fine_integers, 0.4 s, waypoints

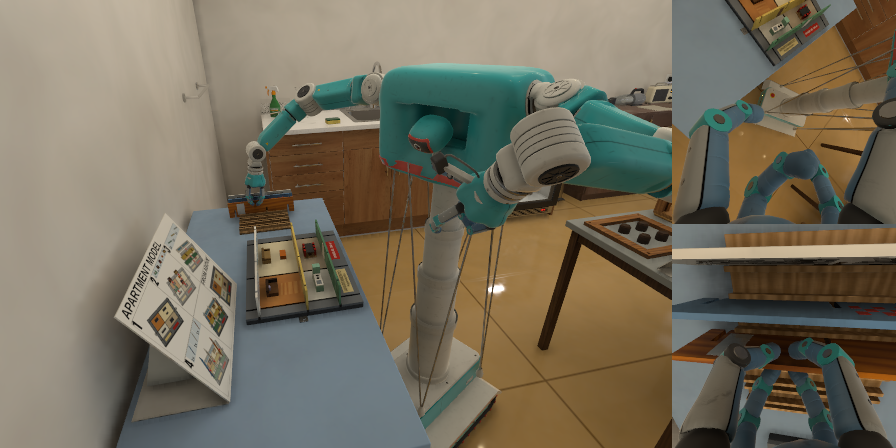R 308 -707 69, 11 -8 -99, -28 95 -11, 16, tips 0 -14 123, 15 0 123, 0 15 124, -14 0 123. L 462 302 396, -22 -61 -76, -25 -72 65, 72, tips 0 102 102, 33 0 123, 0 17 79, -33 0 123. Base. Camera 966 589 681, -57 -68 -46, -76 66 -2
30786,-70654,6911,-4389,30055,-1441,1575,0,-1406,12342,1518,0,12330,0,1509,12357,-1363,0,12333,46198,30197,39566,24080,-4088,-1659,7176,0,10244,10196,3340,0,12296,0,1728,7921,-3317,0,12332,0,0,0

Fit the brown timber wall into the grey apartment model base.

30785,-70660,6913,-4387,30056,-1442,0,0,-750,12040,622,0,11958,0,515,11978,-474,0,11942,46210,30197,39560,24079,-4086,-1664,7166,0,10233,10212,3330,0,12300,0,1710,7929,-3331,0,12335,0,-1,1
